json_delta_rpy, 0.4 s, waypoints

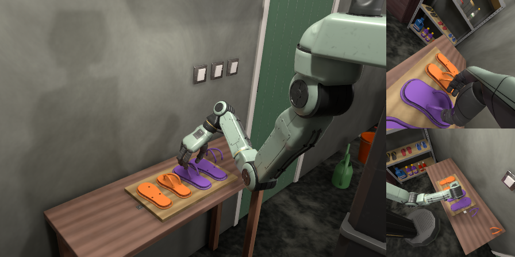R 584 -184 893, 25 -7 -97, 27 96 -1, 45, tips 19 24 149, 31 88 150, 8 88 150, -13 48 79. Camera -122 769 1616, 54 -73 -43, -79 -62 5

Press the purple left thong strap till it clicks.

{"arm": {"grip": 0.14, "thumb": {"thumb_x": 0.0, "thumb_y": 16.4, "thumb_z": 0.0}, "index": {"index_x": 0.0, "index_y": -11.9, "index_z": 0.1}, "middle": {"middle_x": 0.0, "middle_y": -12.5, "middle_z": 0.1}, "ring": {"ring_x": 0.0, "ring_y": 0.0, "ring_z": 0.1}}}
